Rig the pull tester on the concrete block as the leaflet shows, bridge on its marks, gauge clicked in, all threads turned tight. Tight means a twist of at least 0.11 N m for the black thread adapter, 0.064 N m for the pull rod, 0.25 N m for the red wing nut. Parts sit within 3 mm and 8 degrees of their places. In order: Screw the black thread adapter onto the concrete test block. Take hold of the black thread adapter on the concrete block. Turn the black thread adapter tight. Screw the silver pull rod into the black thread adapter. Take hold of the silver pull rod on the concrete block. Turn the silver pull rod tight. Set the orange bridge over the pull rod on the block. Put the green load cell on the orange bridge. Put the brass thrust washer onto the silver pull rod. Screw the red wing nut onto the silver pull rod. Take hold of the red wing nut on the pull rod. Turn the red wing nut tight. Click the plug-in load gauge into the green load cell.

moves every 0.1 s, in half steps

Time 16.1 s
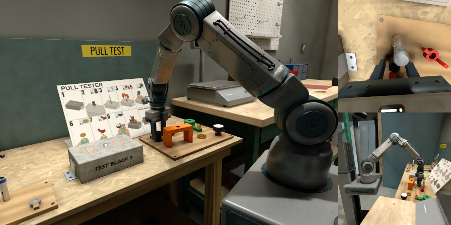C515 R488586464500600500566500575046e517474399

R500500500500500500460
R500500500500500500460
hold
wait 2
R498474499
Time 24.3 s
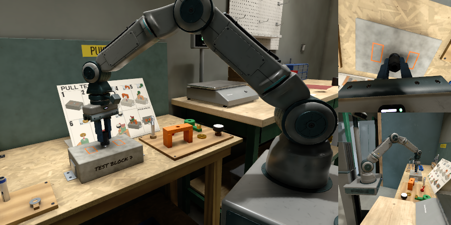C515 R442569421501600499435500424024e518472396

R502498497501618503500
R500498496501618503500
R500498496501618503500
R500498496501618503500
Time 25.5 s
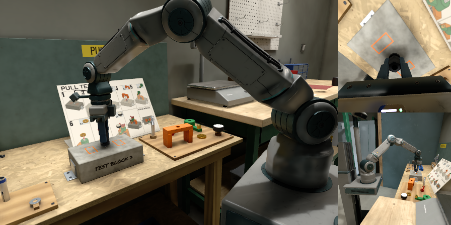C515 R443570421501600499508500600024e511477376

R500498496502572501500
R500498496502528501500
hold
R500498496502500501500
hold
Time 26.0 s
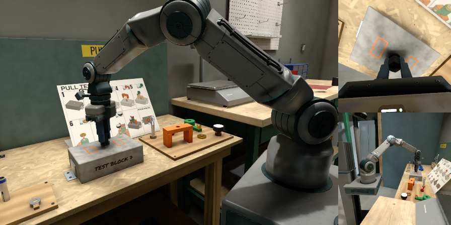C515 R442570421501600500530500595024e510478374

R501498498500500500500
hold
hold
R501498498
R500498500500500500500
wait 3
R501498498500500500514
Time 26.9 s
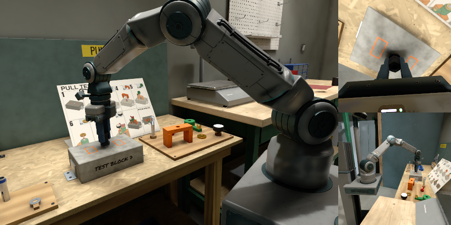C515 R442570421501600500531500595024e510478374

hold
R500500500500498500500
R500502500502468501500
R501500498502424501500
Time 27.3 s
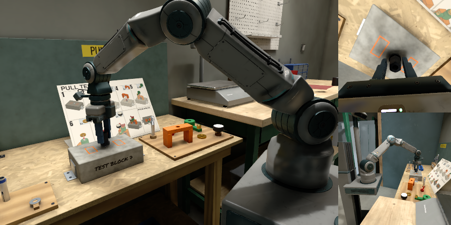C515 R442570421500600500523500597038e510478374

R502498497500392500500
R501498498501384498500
R497500501501382498500
R500500500500382500500
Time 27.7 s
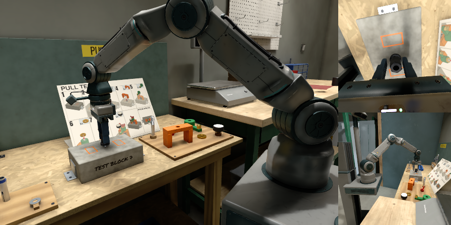C515 R442569420500600500448500585038e512475380

R501500503500382500500
R502498501500382500500
R500500500501382498500
R500500500501382498500
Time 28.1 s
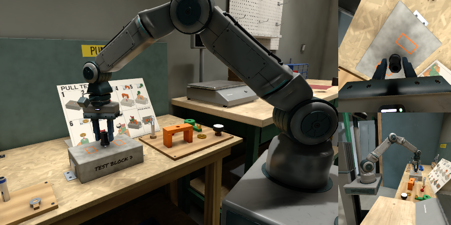C515 R443569420500600500402500518038e515473386

R500500500501382498500
R500500500500382500500
R500500500500382500500
R499500502501382498500
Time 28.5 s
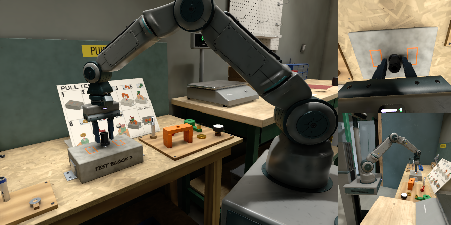C515 R442569420500600500428500431038e517472393

R500500500501382498500
R500500500501382498500
R502500501501382498500
R500498500501384498500
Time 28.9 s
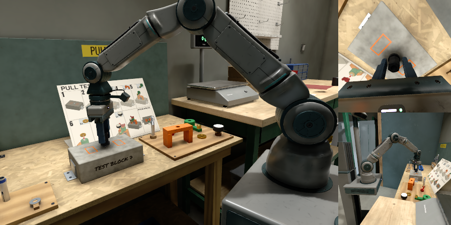C515 R442569420500600500503500400038e519472399

R500500500501384498500
R500500500501382498500
R502502501501382498500
R500500500501382498500
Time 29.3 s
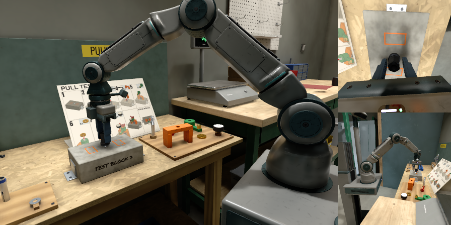C515 R442569420500600500576500435038e521472406

R500500500499382497500
R500500500499382497500
R500500500501382498500
R500500500500382500500
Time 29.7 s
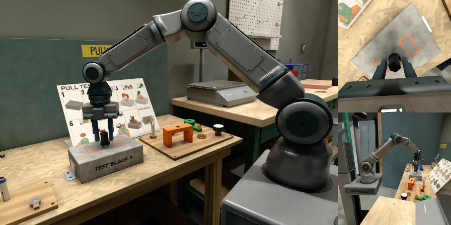C515 R442569420500600500600500503038e523474412

R500500500500382500500
R501502503501382498500
R502502501501382498500
R500500500501384498500
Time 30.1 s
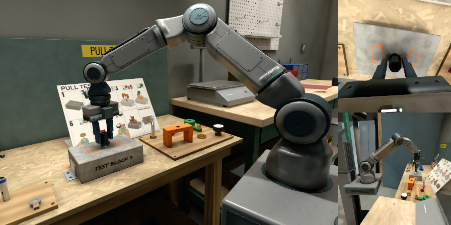C515 R442569420500600500556500583038e524477419

R500500500501412498500
R500500500500456500500
hold
hold
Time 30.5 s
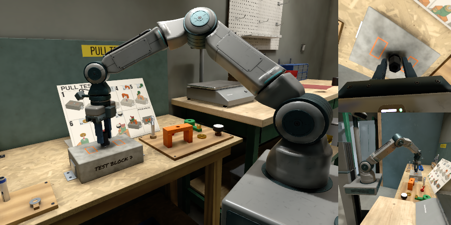C515 R442569420500600500529500596038e525478422

R501500498500500500462
R500500500
hold
hold
hold
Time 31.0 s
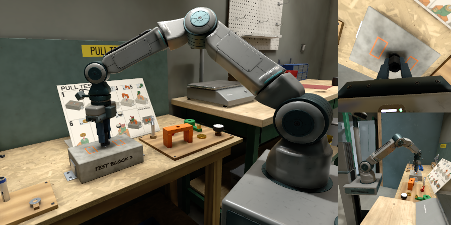C515 R443569420500600500529500596024e525478422

R498498499500530500500
R498498499500574500500
R500498500500606500500
R500498500500618500500
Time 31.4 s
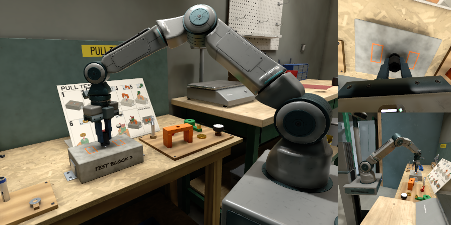C515 R443570420500600500567500575024e524477419

R500498500499620502500
R500498500501618503500
R500498500501618503500
R500498500501618503500
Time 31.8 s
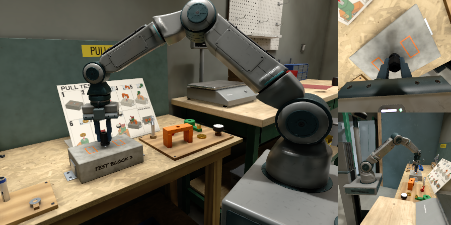C515 R442570420501600500600499500024e523474412

R500498500501618503500
R500498500501618503500
R500498500501618503500
R500498500501618503500
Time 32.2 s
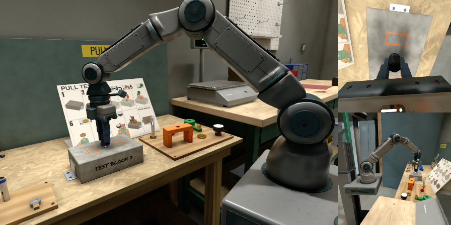C515 R442570420501600500574499433024e520473406

R501498498501618503500
R501498498502618504500
R501498498502618504500
R501498498502618504500
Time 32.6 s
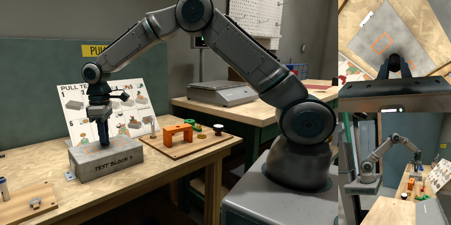C515 R442570421501600499489499401024e519472400

R501498498502618504500e493494458
R501498498502618504500
R501498498502618504500
R501498498501618503500
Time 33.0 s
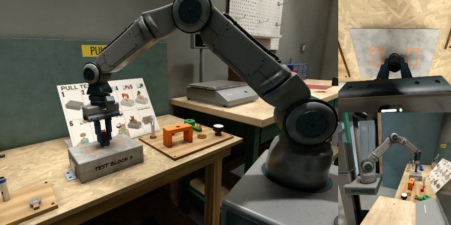C515 R442570421501600499419500442024e517472393

R501498498502618501500
R501498498502618501500
R499498497502618501500
R499498497502618501500
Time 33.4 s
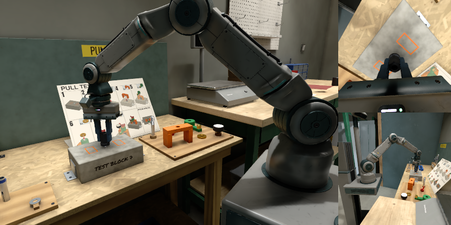C515 R442570421501600499402501521024e514473387

R499498497501618503500
R499498497501618503500
R499498497502618501500
R499498497502618501500
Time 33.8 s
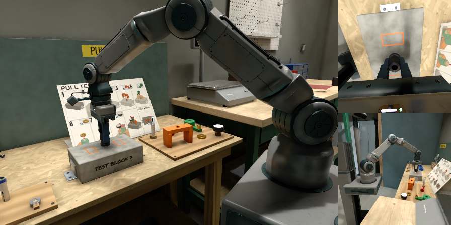C515 R443570421501600499451501587024e512475380

R499498497501618503500
R499498497501616503500
R499498497502588501500
R499498497502544501500
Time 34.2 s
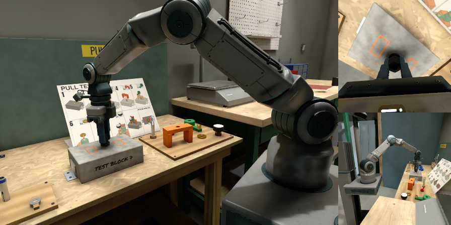C515 R443570421501600499525500597024e510478375

hold
hold
R500500500500500500500
hold
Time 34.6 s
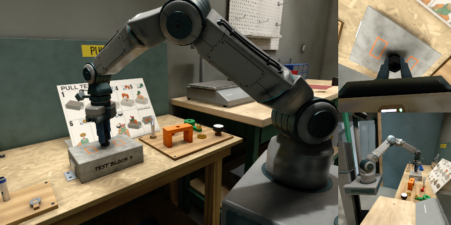C515 R443570421501600499531500595024e509478374

hold
hold
hold
R500500500500500500500
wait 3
R500500500500500500514
hold
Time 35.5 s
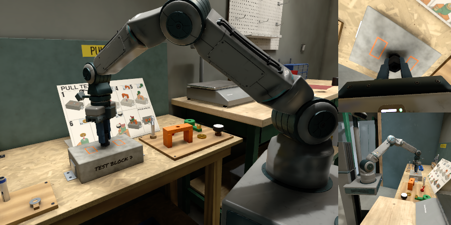C515 R443570421501600499531500595024e509478374

hold
hold
R500500500502484501500
R500498500502442501500
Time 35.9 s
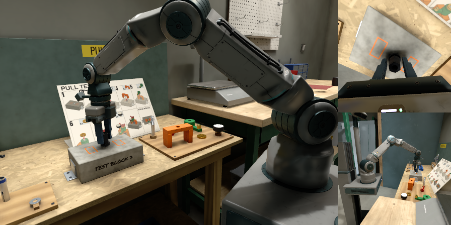C515 R442570421500600500527500596038e510478375

R499498497500404500500
R500498500500386500500
R500500500500382500500
R502498501501382498500
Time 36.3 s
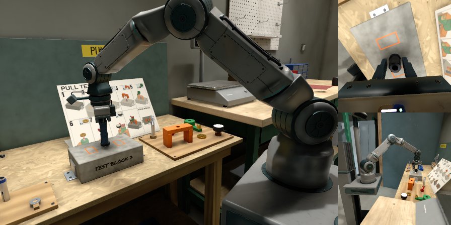C515 R442570420500600500455500589038e512475380

R500500500501382498500
R499498502500382500500
R500500500500382500500
R502500501501382498500
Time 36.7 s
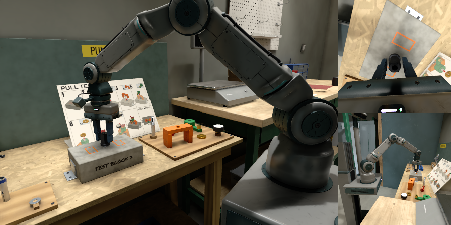C515 R442570421500600500404500526038e515473387

R500500500501382498500
R500498500500382500500
R500500500500382500500
R500500500501382498500
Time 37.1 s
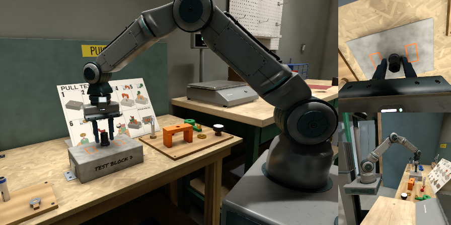C515 R442570420500600500416500446038e517472393

R500500500501382498500
R500500500501382498500
R502500501501382498500
R500500500501382498500
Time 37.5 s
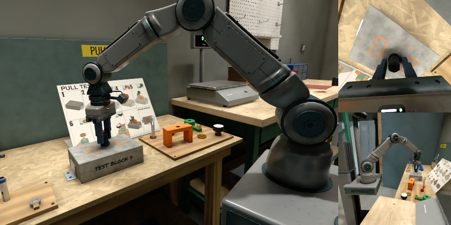C515 R442570420500600500484500401038e519472399

R500500500501382498500
R500500500501382498500
R500500500501382498500
R500500500501382498500
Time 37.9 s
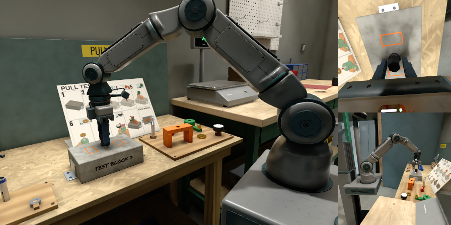C515 R442570420500600500563500422038e521473406

R502500501501384498500
R503500499499384497500
R500500500499382497500
R500500500501382498500
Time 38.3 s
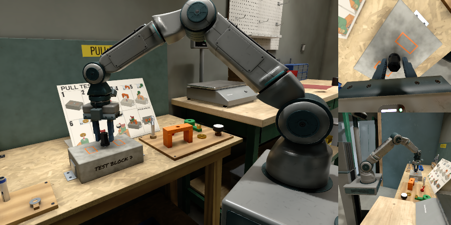C515 R442570420501600500600499494038e523474412

R500500500500382500500
R501500498500382500500
R500502500501382498500
R500502500501382498500
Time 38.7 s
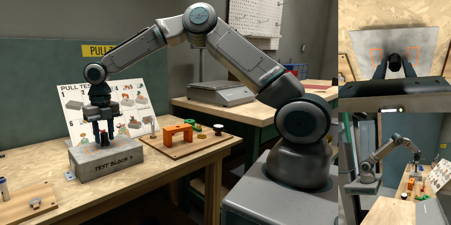C515 R442570420500600500571500571038e524477419

R500500500501396498500
R502500501500438500500
R500500500500478500500
hold
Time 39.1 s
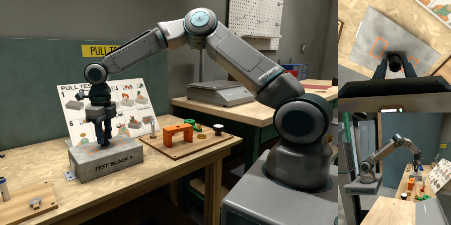C515 R443570420500600500529500596038e525479423

hold
R500500500500500500462
hold
hold
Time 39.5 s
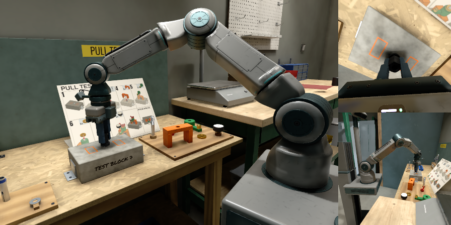C515 R443570420500600500529500596024e525479423

hold
R500500500500514500500
R500500500500556500500
R500500500500596500500
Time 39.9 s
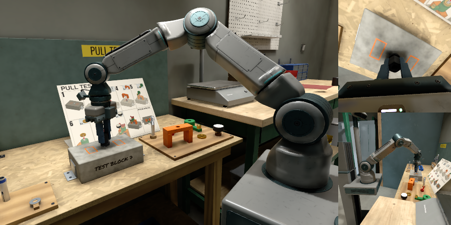C515 R442570420500600500544500590024e525478422

R500500500500614500500
R500500500500618500500
R500498500499618502500
R500498500501618503500
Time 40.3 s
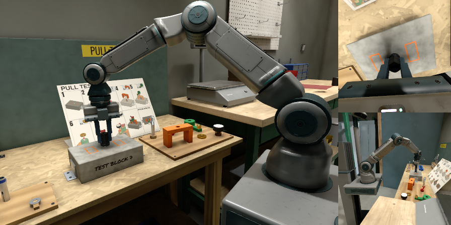C515 R442570420500600500592500539024e523475415

R500498500501618503500
R500498500501618503500
R500498500501618503500
R500498500501618503500
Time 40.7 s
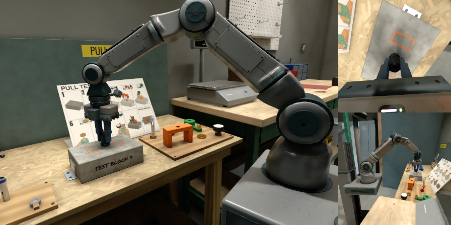C515 R442570420501600500591499457024e521474409

R501498498501618503500
R501498498501618503500
R501498498502618504500
R501498498502618504500
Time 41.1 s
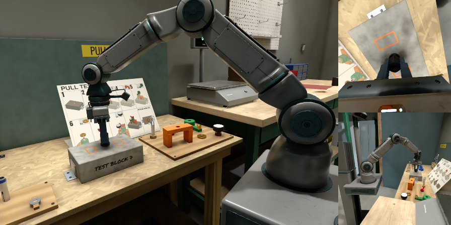C515 R442570421501600499519499402024e519473403

R501498498502618504500
R501498498502618504500
R501498498502618504500
R501498498502618504500
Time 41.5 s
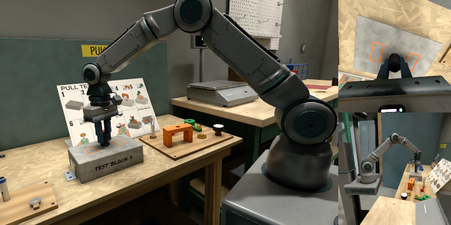C515 R442571421501600499439500420024e517472396

R501498498502618504500
R501498498502618501500
R501498498502618501500
R501498498501618503500
